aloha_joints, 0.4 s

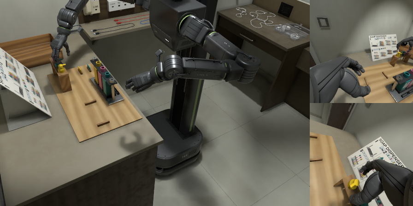R joints 108 37 -117 86 94 -40 19, 624 -136 999, -1 -1 -100, 86 52 -1, 62, tips 12 2 104, 20 77 106, 6 77 105, -8 33 55, -18 33 50. L joints 123 97 -118 122 105 -45 34, 441 296 1060, 1 -65 -76, -100 -1 0, 36, tips 12 -15 104, 20 -63 106, 5 -63 106, -9 -34 56, -18 -33 50. Torso joints 718. Base. Camera 818 1045 1698, -41 -63 -66, -86 51 4
[2.140, 1.698, -2.066, 2.134, 1.831, -0.779, 0.600, 0.44, 0.012, -0.015, 0.104, 0.020, -0.063, 0.106, 0.005, -0.063, 0.106, -0.009, -0.034, 0.056, -0.018, -0.033, 0.050, 1.879, 0.639, -2.047, 1.499, 1.641, -0.698, 0.339, 0.77, 0.012, 0.002, 0.104, 0.020, 0.077, 0.106, 0.006, 0.077, 0.105, -0.008, 0.033, 0.055, -0.018, 0.033, 0.050, 0.718, 0.000, 0.000, 0.000]

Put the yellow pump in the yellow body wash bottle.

[2.140, 1.700, -2.064, 2.131, 1.840, -0.785, 0.597, 0.45, 0.013, -0.014, 0.105, 0.020, -0.063, 0.106, 0.005, -0.064, 0.105, -0.009, -0.034, 0.056, -0.018, -0.033, 0.050, 1.656, 0.595, -1.793, 1.199, 1.990, -0.840, -0.489, 0.77, 0.013, 0.003, 0.104, 0.020, 0.077, 0.106, 0.006, 0.077, 0.105, -0.008, 0.033, 0.055, -0.017, 0.033, 0.050, 0.718, 0.000, 0.000, 0.000]
